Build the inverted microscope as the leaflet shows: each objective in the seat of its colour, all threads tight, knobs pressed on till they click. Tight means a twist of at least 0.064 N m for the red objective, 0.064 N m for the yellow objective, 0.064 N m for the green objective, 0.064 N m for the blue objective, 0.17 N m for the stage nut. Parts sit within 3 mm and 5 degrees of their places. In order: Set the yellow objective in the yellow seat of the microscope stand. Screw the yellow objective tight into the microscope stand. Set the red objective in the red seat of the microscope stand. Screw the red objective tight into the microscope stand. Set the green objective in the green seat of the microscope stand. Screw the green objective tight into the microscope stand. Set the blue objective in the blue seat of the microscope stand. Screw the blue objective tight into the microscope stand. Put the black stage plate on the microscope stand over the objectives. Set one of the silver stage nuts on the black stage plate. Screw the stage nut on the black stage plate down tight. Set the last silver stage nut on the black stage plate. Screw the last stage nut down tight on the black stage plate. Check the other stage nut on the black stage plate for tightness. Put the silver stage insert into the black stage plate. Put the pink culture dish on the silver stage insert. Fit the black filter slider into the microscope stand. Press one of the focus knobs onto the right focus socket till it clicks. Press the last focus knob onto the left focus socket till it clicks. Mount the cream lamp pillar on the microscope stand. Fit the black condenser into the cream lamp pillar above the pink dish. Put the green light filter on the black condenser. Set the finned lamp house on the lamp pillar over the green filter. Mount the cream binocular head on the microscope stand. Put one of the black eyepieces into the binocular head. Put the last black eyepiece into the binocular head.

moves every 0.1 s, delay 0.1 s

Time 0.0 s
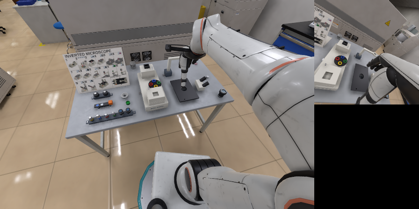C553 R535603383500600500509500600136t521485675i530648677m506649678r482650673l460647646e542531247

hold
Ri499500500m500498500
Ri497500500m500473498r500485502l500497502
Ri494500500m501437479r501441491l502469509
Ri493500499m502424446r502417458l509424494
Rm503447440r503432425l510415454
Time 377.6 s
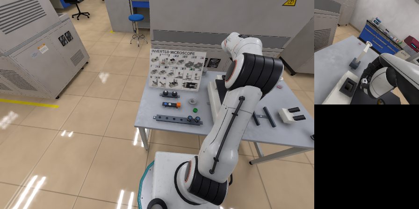C554 R636639405505600500599495487012t522545676i534580679m508578677r485561580l469559572e562554311

Rt499500500i499500500m500501500
Rt499499500i499501500
Rt500499500i500501500m500502500
Rt500499500i500502500m500502500r499500500l501500500
Rt500498500i500503500m500503500
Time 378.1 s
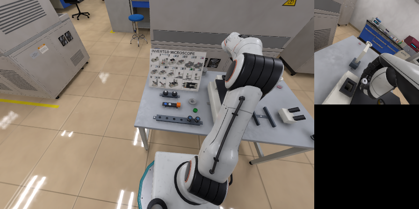C554 R636639405505600500599495487018t522542677i534583679m508581677r486561580l468559572e562554311

Rt500492499i500510498m500513500r499498506l502497503
Rt500492500i500511499m501515500r500498505l502496505
Rt500497500i500508499m501509500r501496506l501499506
Rt500502500r500498507l501499504
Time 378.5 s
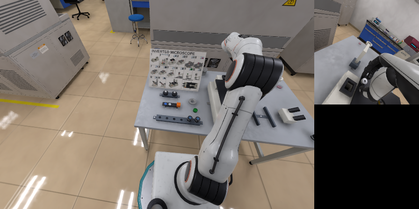C554 R636639405505600500599495487038t521535676i534594678m508595677r486558585l469556577e562554311

Rt500504500r500499506
Ri500499500r500501505l500500502
Rr500500503l500500502
Rr500500503l501500502
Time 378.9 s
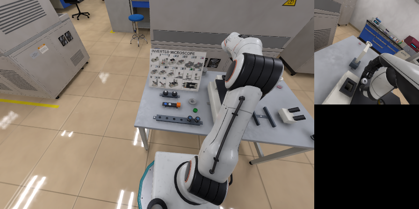C554 R636639405505600500599495487033t522539676i534593678m509594677r486557593l469556581e562554311

Rt500499500i500502500m500501500l501500502
R499496499t500496500i500504500m500504500l501500503
R498491499500498501500
R498490500499492501500t500498500l500500502
R500494500499485500500
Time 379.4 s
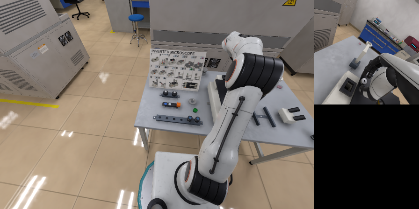C554 R635637405505600500599495490041t521535676i534597678m509598677r486557594l470555584e562552309

R500498499500477500500
R500497499501471500500
R501496499501469500500
R501497499501468500500
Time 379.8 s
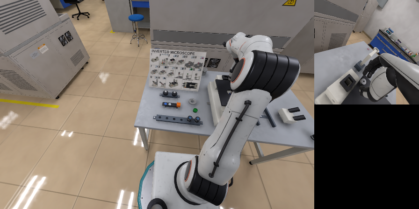C554 R635636405504600500598496520041t521535676i534597678m509598677r486557594l470555585e561547302

R501498499501469500500
R500497499502472501500
R501497499502476501500
R501497499502481500500
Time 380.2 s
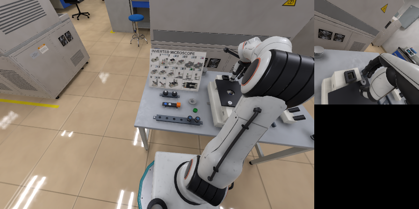C554 R635636405503600501576497565041t521535676i534597678m509598677r486557594l470555585e563543293

R501498499501486500500
R501499499501491500500
R500499499501494501500
hold
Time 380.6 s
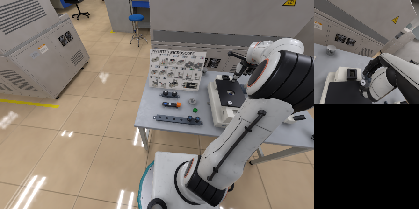C554 R636636406503600502562496578041t521535676i534597678m509598677r486557594l470555585e564543292

R500498498501499500500
R500499499
R500499499
hold
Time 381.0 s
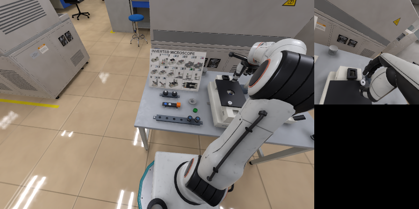C554 R636636406503600503561496579041t521535676i534597678m509598677r486557594l470555585e564543292

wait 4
R499499499
R498499499
hold
hold
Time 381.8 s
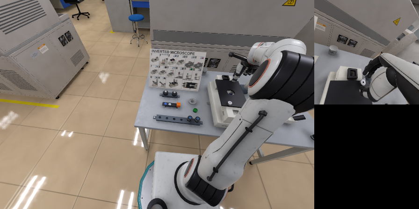C554 R635636405503600503561496579041t521535676i534597678m509598677r486557594l470555585e564543292

hold
R500494499
R500491499
R500489499
R500491499
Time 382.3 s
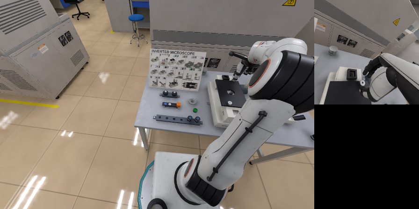C554 R635634405503600503561496579041t521535676i534597678m509598677r486557594l470555585e564542291

hold
R499498499
hold
hold
Ri500501500
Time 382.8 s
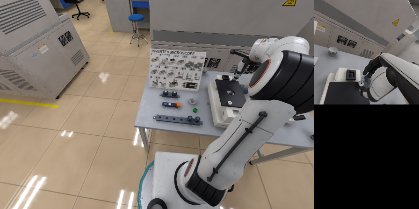C554 R635632406503600503561496579041t521535676i534597678m509598677r486557594l470555585e563542291

Rt500494501i499508502m500494497
Rt499479503i496523504m499477481
Rt500467502i493538501m499464454
Rt500459498i491534498m500475447
Rt501471496i492526494m501490454
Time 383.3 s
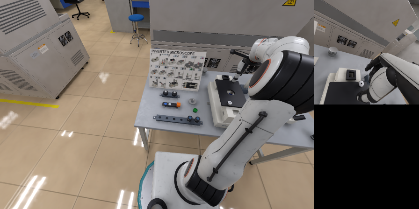C554 R635632406503600503561496579068t521508679i528630681m507565641r486557594l470555585e563542291

Rt500484496i495512496m501498479
Rm501498491
Rm500500496
Rm500501496
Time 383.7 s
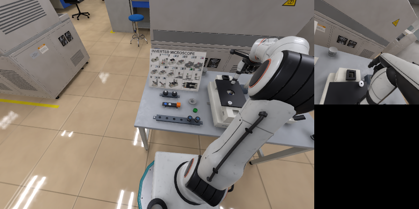C554 R635632406503600503561496579098t521485675i522648676m509560608r486557594l470555585e563542291

hold
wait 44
R500501499499500501500t501511502i500489502
R500504499498500503500t501516502i500483502
R500504499498500503500t500516501i500483501
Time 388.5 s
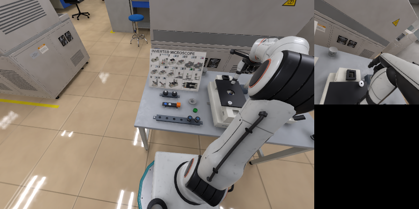C554 R635633405502600502561497579089t521491676i522641678m509562605r486557594l470555585e564543292

R500502498498500501500t500512500i500487500
Rt500511500i500488500
Rt500514500i500487500
Rt500512500i500488500
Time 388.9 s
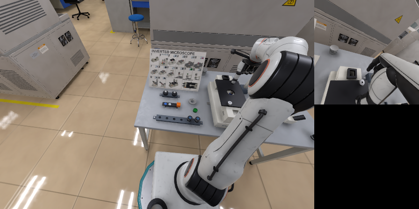C554 R635634405500600500561500579064t522507677i522623678m509562605r486557594l470555585e565543293

Rt500510500i500488500
Rt500510500i500488500
Rt500509500i500488500
Rt500509500i500495500
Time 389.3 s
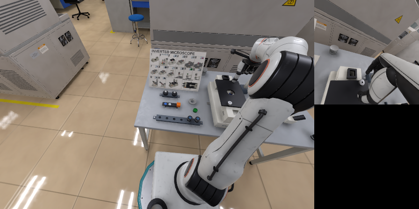C554 R635634405500600500561500579039t522523677i522605678m509561605r486557594l470555585e565543293

Rt500510500i500495500
Rt500502499i500496499r500500499
Rt500511498i501484497m500500497r500500497l500500498
Rt499503500i499498500m500501500r499500500l501500500
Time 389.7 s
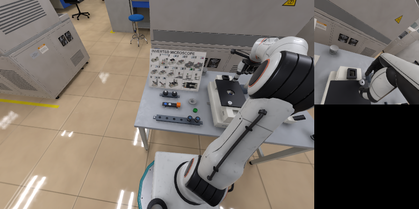C554 R635634405500600500561500579027t522532677i522600678m509561605r486557594l470555585e565543293

Rt500509499i500494499m500501499r500500499l501500499
Rt500497501i499506501m500500502r500500501l500500501
R500504500t500498501l500500501
R500510500500499501500m500500502r500500501
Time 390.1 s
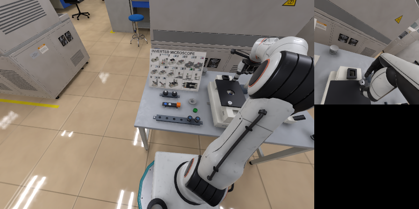C554 R635634405500600500561500579020t521537676i522595677m509562604r486557593l470555584e565543293

R499513499
R500510499
R499505499
hold
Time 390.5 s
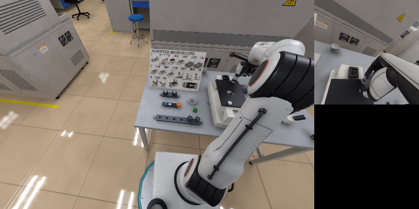C554 R635639405499600500560501580023t521535677i522597678m509562606r486557594l470555585e566544294

hold
Rt500504500
Rt500507500i499497501
hold
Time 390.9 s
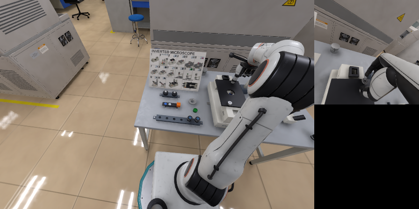C554 R635639405499600500560501580021t521538677i522598678m509562606r486557594l470555585e566544294

Rt500506500i500495500
Rt500505500i501493500
Rt500505500i501493500
Rt500500499i500494500
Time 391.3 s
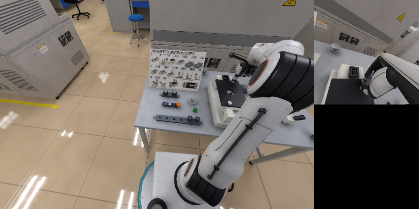C554 R635639405499600500560501580011t521544677i522591679m509562606r486557594l470555585e566544294

Rt500499499i500493499
Ri500493500
Rt501505499i501496499m500500499l500500499
Rt501511498i501493497m500500496r500501496l500501497
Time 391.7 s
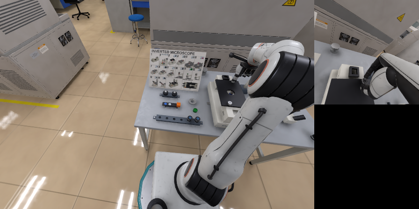C554 R635639405499600500560501580009t521543676i522586679m509562606r486557594l470555585e566544294

Rt501515496i502489495m500499495r500500496l501501496
Ri502488496m500500495r500500496l501501496
Rt501513497m500500495r500500496l501501496
Rm500500496r500500496
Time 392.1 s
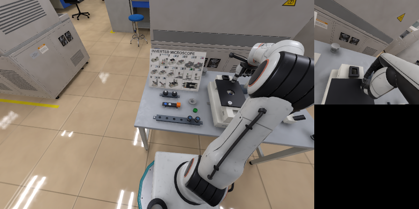C554 R635639405499600500560501580007t521546676i523586678m509562599r486557588l470557579e566544294

Rm500500496r500501496l501501497
Rm500500496r500501496l500501497
Rt501505499i501495499m500500501r500500501l500500501
Rt500499500i500501500m500500504r500499504l500499503
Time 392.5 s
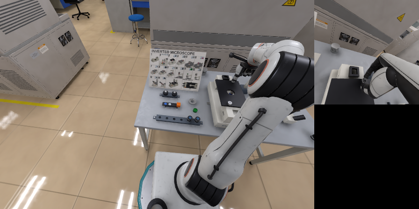C554 R635639405499600500560501580007t521545677i523586678m509562595r486558585l470558576e566544294

Rt500495500i500505500m500500506r500499505l501499505
Rt496497500i504503500m500500505r500500504
Rt489500500i510500500m500500504r500500504l501500503
Rt484506500i514495500m500501503r500500503l500500503
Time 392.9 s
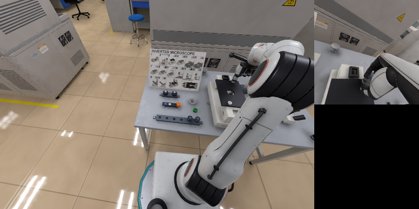C554 R635639405499600500560501580012t516542677i528590678m509562602r487557591l470557582e566544294

Rt485509500i513492500m500501503r500500503
Rt493509500i507492500
Rt501508499i500493499m500500502r500500502l501500501
Rt506507499i496493498
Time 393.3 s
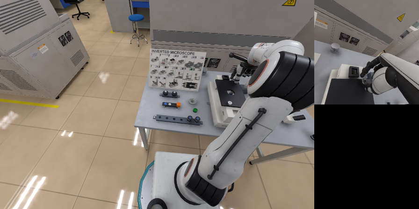C554 R635639405499600500560501580000t503552677i540580678m509563605r487557594l470557584e566544294

Rt506506499i496494498l500500501
Rt506503500i497496499m499500501r500500501l500500501
Rt506502500i496497499
Rt508501500i495498499
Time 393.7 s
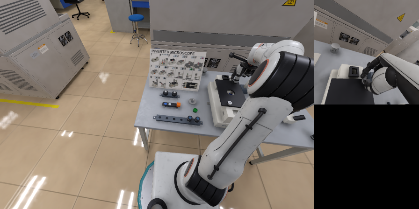C554 R635639405499600500560501580000t505553676i537579678m509563607r487557595l470557585e566544294

Rt510501499i494499498m500500501l500500501
Rt511501499i493499498
Rt512502499i492498499r500500501
Rt511503499i492497499
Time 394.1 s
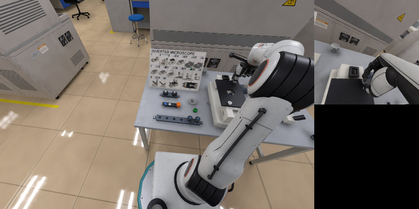C554 R635639405499600500560501580006t514547677i528585678m508563608r487557596l470557586e566544294

Rt510505499
hold
Rt504499500i499502500
Rt503496500i499505500
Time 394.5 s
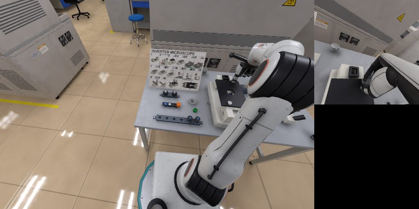C554 R635639405499600500560501580009t521545677i523587678m509563608r487557596l470557586e566544294

Rt500496499i500504499
Rt492499499i507502499
Rt485504500i514497500
Rt483508500i516493500
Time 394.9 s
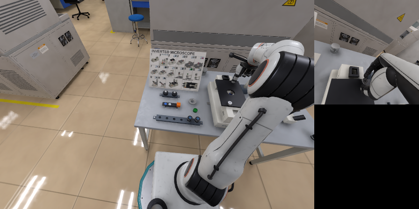C554 R635639405499600500560501580013t517542676i527590677m509563608r487557596l470557586e566544294

Rt488509500i510491500
Rt496508500i502492500
Rt503508499i497493499
Rt506507499i496493499
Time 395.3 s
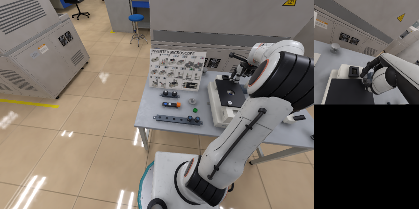C554 R635639405499600500560501580000t504553677i539579678m509563608r487557596l470557586e566544294

Rt506504500i497496499
Rt506502500i496497499
Rt507501500i495499499
Rt509501499i495499498
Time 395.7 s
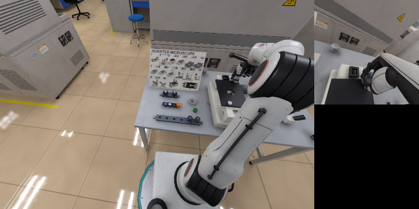C554 R635639405499600500560501580000t506551677i535581678m509563608r487557596l470557586e566544294

Rt510501499i494499498
Rt511502499i493498499
Rt511503499i492497499
Rt511504499i493496499
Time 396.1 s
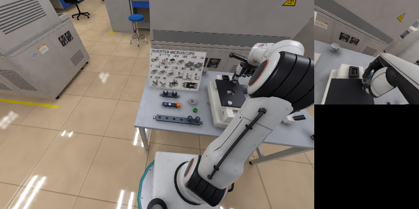C554 R635639405499600500560501580007t515546677i526585679m509563608r487557596l470557586e566544294

Rt509506498
Rt505500499i498501499
Rt502497499i499504499
Rt501496500
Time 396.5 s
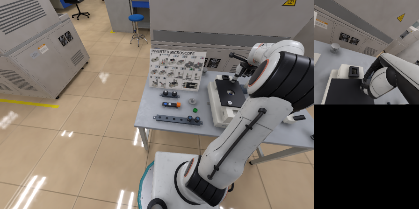C554 R635639405499600500560501580010t522544676i522588678m509563608r487557596l470557586e566544294

Rt495498500i504503500
Rt488502500i512500500
Rt483507500i516495500
Rt485509500i514492500
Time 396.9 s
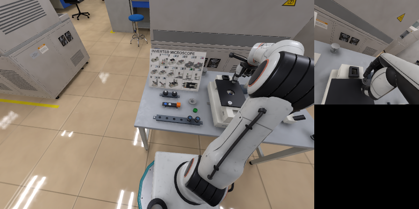C554 R635639405499600500560501580010t510544676i534588678m509563608r487557596l470557586e566544294

Rt493508500i506492500
Rt501508500i499492500
Rt505507500i495493499
Rt506504500
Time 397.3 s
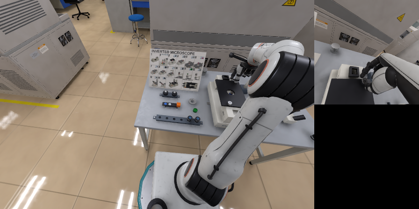C554 R635639405499600500560501580000t504553677i539579678m509563608r487557596l470557586e566544294

Rt506503500i497497499
Rt507502500i497498499
Rt508501499i495499498
Rt509501499i493499498
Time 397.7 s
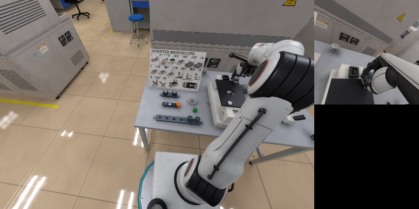C554 R635639405499600500560501580000t507551677i535581678m509563608r487557596l470557586e566544294

Rt511501499i493499499
Rt512502499i493498499
Rt511504498i493497498
Rt510505498i495496498
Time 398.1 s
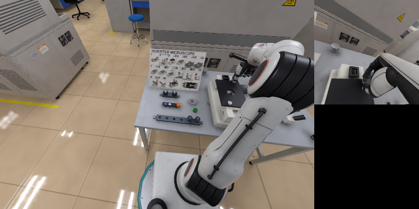C554 R635639405499600500560501580008t517545677i525586678m509563608r487557596l470557586e566544294

Rt506501500i497500500
Rt503498500i498503500
Rt502496500i499504500
Rt498497500i502503500
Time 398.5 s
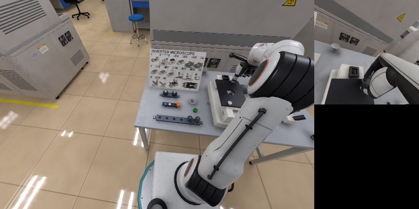C554 R635639405499600500560501580010t522543677i522588678m509563608r487557596l470557586e566544294

Rt490500500i508501500
Rt483505500i514496500
Rt483509500i515492500
Rt490509499i509492499
